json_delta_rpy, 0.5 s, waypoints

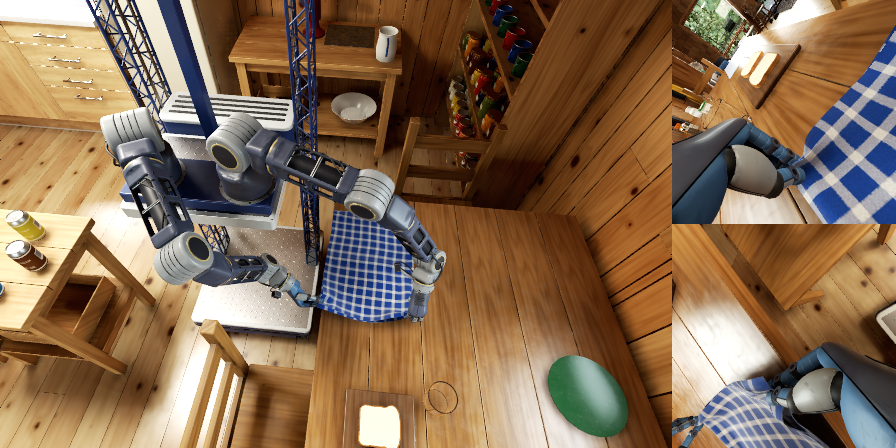R 405 367 40, 11 99 1, 21 -2 -98, 0, tips 11 36 105, 18 41 105, 3 44 106, -11 38 102. L 421 659 46, 0 0 -100, -99 11 0, 0, tips 13 -31 104, 18 -44 106, 4 -41 106, -10 -38 102. Camera 866 434 1116, -59 -3 -81, -9 100 2

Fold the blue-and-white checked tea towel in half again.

{"right": {"position": {"x": 49.6, "y": 8.8, "z": 61.9}, "rotation": {"roll": -2.6, "pitch": -25.1, "yaw": 2.5}, "thumb": {"thumb_x": 8.8, "thumb_y": 41.6, "thumb_z": -29.3}, "index": {"index_x": -3.1, "index_y": -25.1, "index_z": -14.9}, "middle": {"middle_x": 1.2, "middle_y": -14.6, "middle_z": -8.8}, "ring": {"ring_x": 0.1, "ring_y": -0.2, "ring_z": -0.1}}, "left": {"position": {"x": 46.2, "y": 9.8, "z": 53.5}, "rotation": {"roll": -0.1, "pitch": 0.1, "yaw": 1.5}, "thumb": {"thumb_x": 5.9, "thumb_y": -41.2, "thumb_z": -26.6}, "index": {"index_x": -4.0, "index_y": 28.2, "index_z": -17.1}, "middle": {"middle_x": 1.0, "middle_y": 14.4, "middle_z": -8.8}, "ring": {"ring_x": 0.0, "ring_y": -0.3, "ring_z": 0.2}}}
